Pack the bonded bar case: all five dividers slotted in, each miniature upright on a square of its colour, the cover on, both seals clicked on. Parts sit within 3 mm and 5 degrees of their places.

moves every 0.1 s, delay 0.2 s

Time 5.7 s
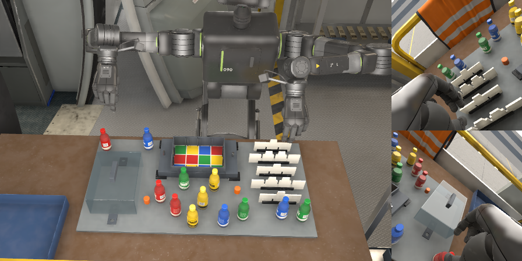C546 R432718487500600495497495400020t515523625i515571625m506544575r490540566l478539560e405713573 L573735466500600496503504600014t515467624i523438625m507438625r490460566l478461559e651692513

L501523500
L501519500
R501498501499500500500 L501514501499500500500
L501511501
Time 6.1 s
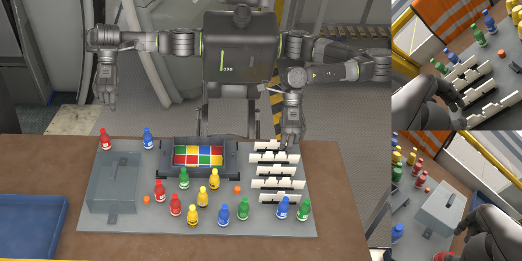C546 R432718487500600495497495400020t515523625i515571625m506544575r490540566l478539560e405713573 L573745466500600496503504600015t515468624i523438625m506438625r490460566l478461559e652696511

L501509501
L501506501
hold
hold
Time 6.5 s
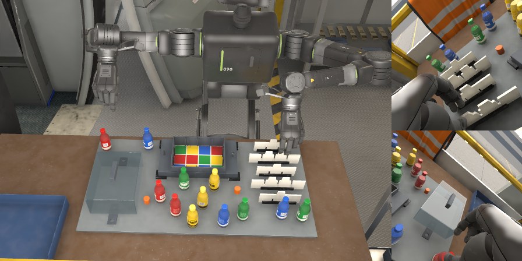C546 R432717487500600494497494400020t515523625i515571625m506544575r490540566l478539560e404713573 L573749466500600495503505600015t515468624i523438625m506438625r490460566l478461559e652699511

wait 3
R502498501 L502498500
hold
hold
R502498501
hold
